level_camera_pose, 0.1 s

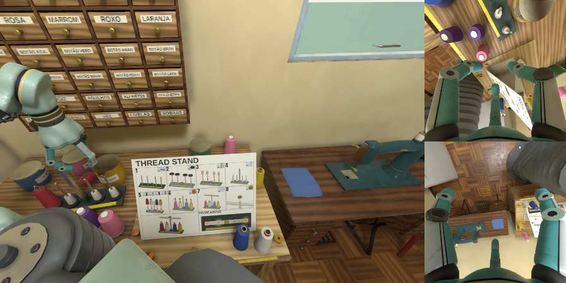R 456 131 -17, 0 100 0, -82 0 57, 142, tips 0 -82 147, 71 41 147, -71 41 147. L -391 389 367, 2 100 2, -18 -2 98, 51, tips 0 33 146, 29 -17 146, -29 -17 146. Base. Camera 1536, 0 65 76, 100 0 0
R614533246500600500418500557142t500500500i500500500m500500500 L402597342502600502482498598051t500500500i500500500m500500500 B500500500

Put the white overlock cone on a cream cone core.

L420594340503600503482498598051m499500500
